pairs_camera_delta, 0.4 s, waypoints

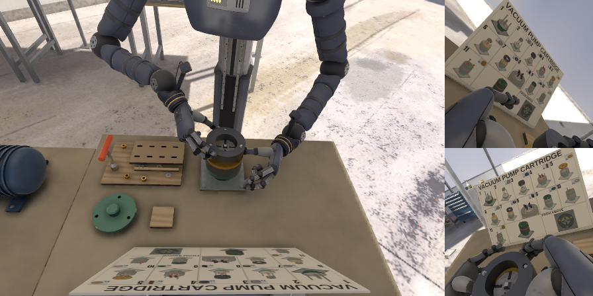R -20 -23 683, 81 48 34, -17 75 -64, 89, tips 7 -5 123, 20 101 124, 3 98 125, -10 43 56, -22 41 51. L 58 51 674, -98 14 -13, -19 -74 65, 96, tips 15 12 123, 23 -105 125, 7 -106 126, -10 -40 66, -21 -39 60. Base. Camera 1490, 6 -66 -75

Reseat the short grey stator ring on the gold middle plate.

R: position x=+6 y=-6 z=-9 rotation rx=-1.4 ry=-0.1 rz=-1.4 grip=-15 thumb thumb_x=+9 thumb_y=+49 thumb_z=-4 index index_x=+2 index_y=-26 index_z=+2 middle middle_x=+3 middle_y=-21 middle_z=-1 ring ring_x=+0 ring_y=-1 ring_z=+0 little little_x=+1 little_y=-1 little_z=+1 | L: position x=+19 y=+1 z=+1 rotation rx=+0.0 ry=-0.1 rz=+0.0 thumb thumb_x=+0 thumb_y=+0 thumb_z=+0 index index_x=+0 index_y=-1 index_z=+0 middle middle_x=+0 middle_y=+0 middle_z=+0 ring ring_x=+0 ring_y=+0 ring_z=+0 little little_x=+0 little_y=+0 little_z=-1
